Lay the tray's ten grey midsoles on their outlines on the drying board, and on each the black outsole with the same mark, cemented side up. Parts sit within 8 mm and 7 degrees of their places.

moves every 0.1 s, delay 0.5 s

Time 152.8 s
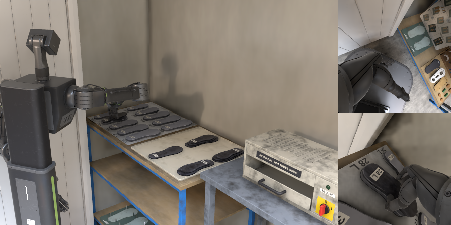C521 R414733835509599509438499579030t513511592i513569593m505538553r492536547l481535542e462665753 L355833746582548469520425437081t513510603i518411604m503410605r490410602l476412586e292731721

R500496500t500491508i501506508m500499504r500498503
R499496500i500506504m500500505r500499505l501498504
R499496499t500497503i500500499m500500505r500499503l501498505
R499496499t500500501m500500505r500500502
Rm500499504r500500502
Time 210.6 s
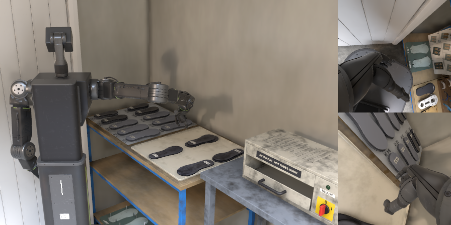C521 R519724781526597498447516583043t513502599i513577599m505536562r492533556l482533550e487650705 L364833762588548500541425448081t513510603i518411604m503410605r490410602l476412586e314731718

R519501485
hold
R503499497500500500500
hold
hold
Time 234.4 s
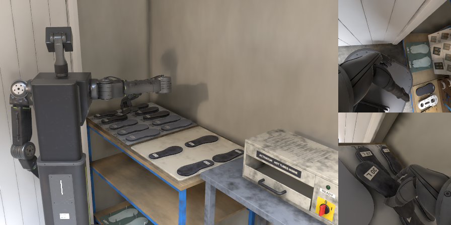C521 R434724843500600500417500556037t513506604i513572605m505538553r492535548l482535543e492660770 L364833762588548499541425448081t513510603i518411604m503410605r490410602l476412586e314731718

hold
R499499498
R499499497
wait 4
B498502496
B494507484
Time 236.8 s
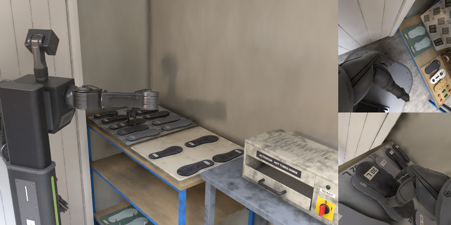C521 R446724797499600502440498580037t513506604i513572605m505538553r492535548l482535543e477660710 L354833745582548470521425437081t513510603i518411604m503410605r490410602l476412586e292731721

R485500518
R476501531500499500500
R469501539
R465502543
R466504542
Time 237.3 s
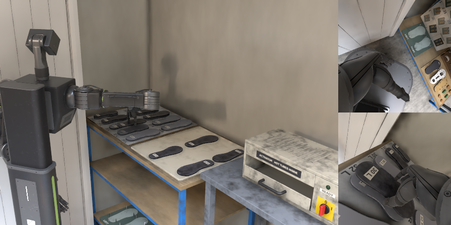C521 R446724798499600502440498580037t513506604i513572605m505538553r492535548l482535543e477660710 L354833746582548470521425437081t513510603i518411604m503410605r490410602l476412586e292731721

R474509531
R483514519e492504525
R492516508
R496515502t500510500i501490500r500501499
R498511500t500503500i500497500r500501500
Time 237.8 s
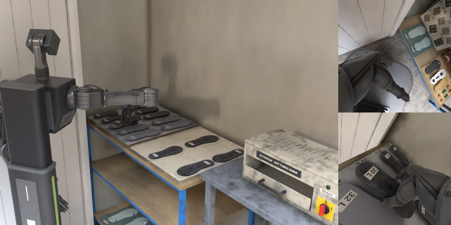C521 R436725811498600501439498579037t513506604i513572605m505538553r492535548l482535543e475661724 L354833746582548470521425437081t513510603i518411604m503410605r490410602l476412586e292731721

R499507499t500499500i500501500r500499500
Rt500499500i500501500r500499500
Rt500499500i500501500
R499498500500499500500t500498500i500502500
R499497500t500495500i500506500m500500501r500500501l500500501
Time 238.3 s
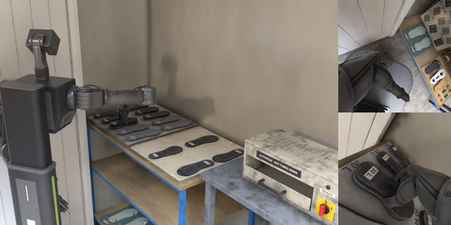C521 R431731818499600502439498580037t513506605i513572605m505538553r492536547l482535543e472663734 L354833746582548470521425437081t513510603i518411604m503410605r490410602l476412586e292731720

Rt500494500i500507500m500499504r500499503l500499503
Rt500496500i500504500m500500505
Rm500500505r500499505l501499504
Rm500500505r500500504
R499499499m500499504r500500503l500499503
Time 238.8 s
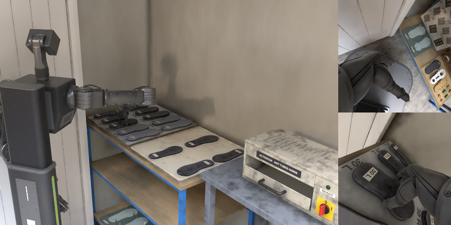C521 R431732818499600502439498579041t513503604i513575605m505538553r492535547l482535543e472664735 L354833746582548470521425437081t513510603i518411604m503410605r490410602l476412586e292731720

Rr500500502
R499497499
R499493499r500500501l500500501
R499488499
R499485499
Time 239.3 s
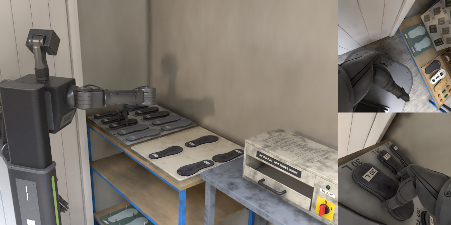C521 R431732818498600502439498579049t513497604i513581605m505537560r492534553l482533548e472664735 L354833746582548470521425437081t513510603i518411604m503410605r490410602l476412586e292731720

R502485496500503500500t500495500i500505500
R507488491500507500500i500506499
R516492483501513500500
R525495474501520500500t500499500i500501500
R534497464501527500500
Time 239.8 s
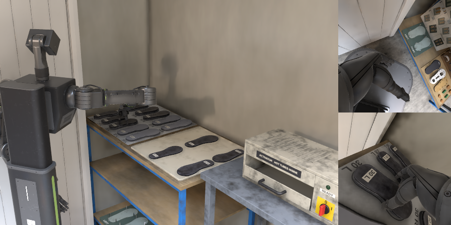C521 R431730818498600502439498579049t513497604i513581605m505536562r492534555l482533550e472664734 L354833746582548470521425437081t513510603i518411604m503410605r490410602l476412586e292731720

R541499457501533501500
R546499452501537501500
R548499449501539501500
R549499448501540501500
R549499447501541500500
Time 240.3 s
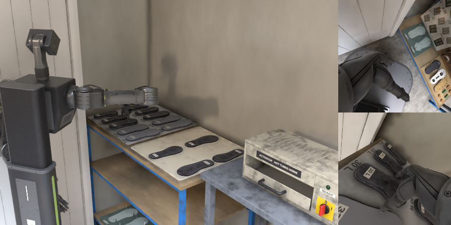C521 R437726812499600503452497588057t513492604i513587604m505536562r492534555l482533550e474661727 L354833746582548470521425437081t513510603i518411604m503410605r490410602l476412586e292731720

R548499447501541500500
R548499446501541500500
R547499446501541501500
R547499445501541501500e482496453
R546500444501540501500e481498457
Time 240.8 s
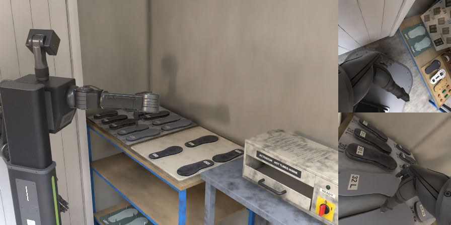C521 R456726793499600505501495600057t513492604i513586605m505536562r492534555l482533550e477661702 L354833746582548470521425437081t513510603i518411604m503410605r490410602l476412586e292731720

R545500443500540500500e480500460
R544500443500541500500e481501465
R543500442500541500500
R542500442500541501500
R541500441501541501500
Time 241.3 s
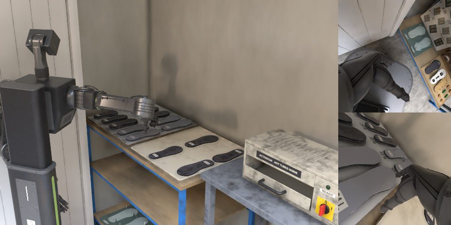C521 R475726772501600507555494583057t513492604i513586605m505536562r492534555l482533550e472658680 L354833746582548470521425437081t513510603i518411604m503410605r490410602l476412586e292731720

R541500440500541501500
R540500439500541500500e486503482
R539500439500541500500
R538500439500541501500
R537500438500541501500e495493494
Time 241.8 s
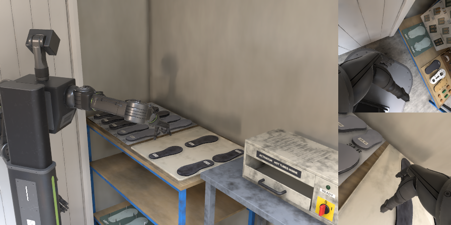C521 R493726749504600507591494542057t513492604i513586605m505536562r492534555l482533550e464658665 L354833746582548470521425437081t513510603i518411604m503410605r490410602l476412586e292731721

R537500438500541501500e500483501
R536501437500541501500e504476506
R536501438500541501500e508474511
R534502441500539501500e510475515
R530502447500535500500e511479517
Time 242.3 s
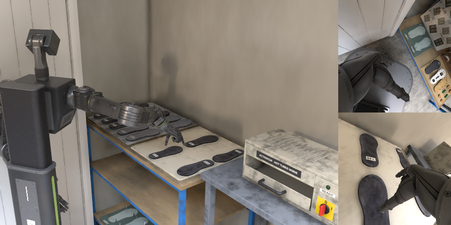C521 R509726725506600506599495487057t513492604i513586605m505536562r492534555l482533550e458659658 L354833746582548470521425437081t513510603i518411604m503410605r490410602l476412586e292731720

R524502457500529500500e510487515
R518501468500522500500e508494512
R512500479500515500500
R506500489
hold
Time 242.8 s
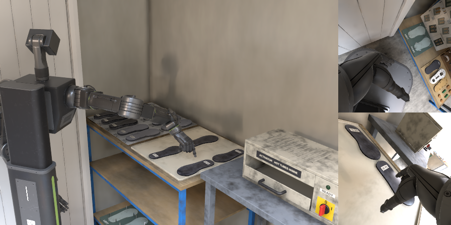C521 R524726700507600504577497437057t513492604i513586605m505536562r492534555l482533550e459651659 L354833746582548470521425437081t513510603i518411604m503410605r490410602l476412586e292731721

hold
hold
hold
hold
hold
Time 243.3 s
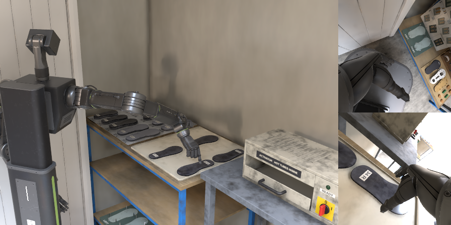C521 R530727689507600502560497420057t513492604i513586605m505536562r492534555l482533550e462648663 L354833746582548470521425437081t513510603i518411604m503410605r490410602l476412586e292731721

R499499501
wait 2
R501509500
R503518498500499500500
R503523498
R502522499
R500519500
R499516500t500504500i500497500
R499513500t500506500i500495500
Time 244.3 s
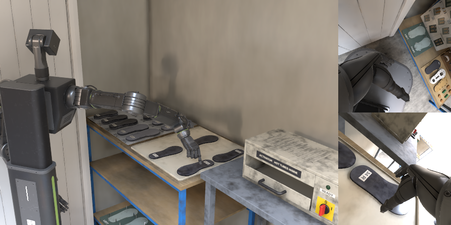C521 R530728689507600502559497419057t513492604i513586605m505536562r492534555l482533550e462648664 L354833746582548470521425437081t513510603i518411604m503410605r490410602l476412586e292731721

R499510500i500494500
Rt500508500i500494500
R500509501t499508501
Rt499508501i500499501
Rt499508501
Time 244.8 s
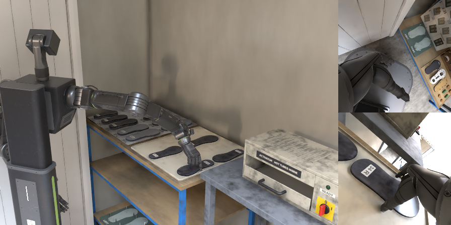C521 R531737688507600502560497420054t512493604i513584605m505536562r492534555l482533550e465650667 L354833746582548470521425437081t513510603i518411604m503410605r490410602l476412586e292731721

R501509500
Rt499509501i500501500
hold
hold
R501508500
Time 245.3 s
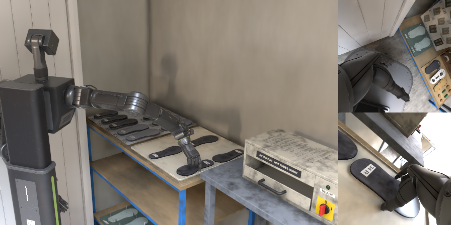C521 R530737688507600504559499419051t513495604i512579605m505536562r492534555l482533550e465650668 L354833746582548470521425437081t513510603i518411604m503410605r490410602l476412586e292731721

R501506500i500496500
R502505500t500516501i501488501m500500498r500500499l501500498
R501503500t500524501i501480501m500500497r500500497
R501502500t500526501i501480501
R501501500t501525500i501481500m500500497r500500498l501500498
R501500500r500500498
R500498499i501483499m500500497r500500498l500500498
R500497499r500500498l500500498
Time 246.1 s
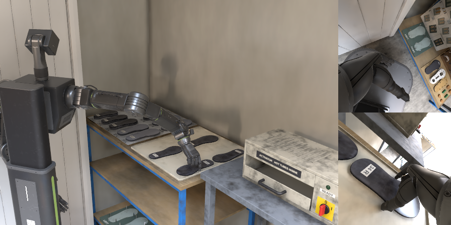C521 R531737688507600503559499419048t513496604i512578606m505536561r492534554l482533549e465650668 L354833746582548470521425437081t513510603i518411604m503410605r490410602l476412586e292731721

R499496500
R499494500m500500498r500500498l500500498
R499491500
R499487500
R499484501500499500500t500518498i501483499m500501498r499501499l500501499
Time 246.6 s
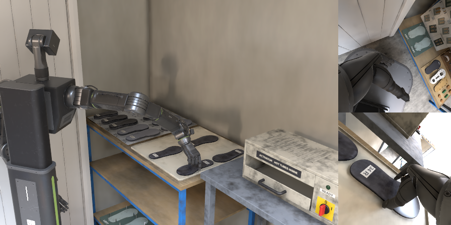C521 R531736688507600503559498420043t512500605i512574606m505537557r492534551l483533546e465650667 L354833746582548470521425437081t513510603i518411604m503410605r490410602l476412586e292731720

R499477503502495502500
R498473506505489505500t501518498
R497474514509478509500r500501499l500501499
R496480524512468512500e488498484
R496488533512461514500
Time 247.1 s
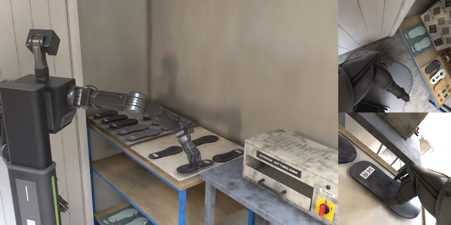C521 R531733688507600502560497420037t513506605i512573606m505537554r492534549l482533544e464649666 L354833746582548470521425437081t513510603i518411604m503410605r490410602l476412586e292731720

R495493539510457514500
R495497542507455513500
R494498545505454511500
R493499546503454508500
R492499546502454505500
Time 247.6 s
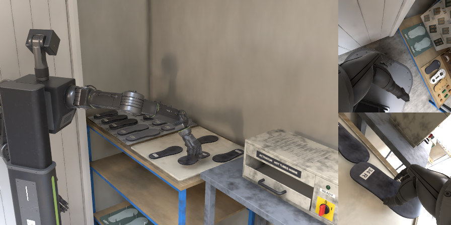C521 R530725693495599512577511437037t512506605i512573606m505538553r492535547l482534543e460646661 L354833746582548470521425437081t513510603i518411604m503410605r490410602l476412586e292731721

R492499545501455503500
R491499545500455502500
R491499545500455501500
R490499546500455500500
R490499545501455499500
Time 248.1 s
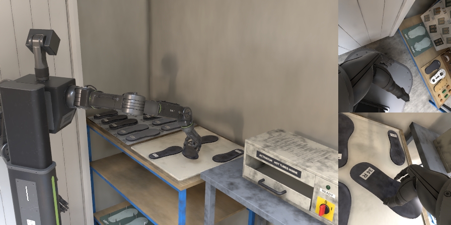C521 R527724710471595508595529494037t513506605i512573606m505538553r492535547l482535543e461649663 L354833746582548470521425437081t513510603i518411604m503410605r490410602l476412586e292731721

R490499545501455499500
R490498544502456498500
R489498544504456498500
R489498544506456497500
R489499543508456496500
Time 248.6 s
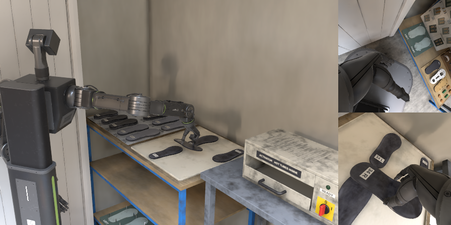C521 R524724728469595489580532551037t513506605i512573606m505538553r492535547l482535543e467652670 L354833746582548470521425437081t513510603i518411604m503410605r490410602l476412586e292731721

R489499542512456496500
R489499541515457497500
R491499537518461499500t502518498r500501500l500501500
R492499532518466500500
R494499524516474501500
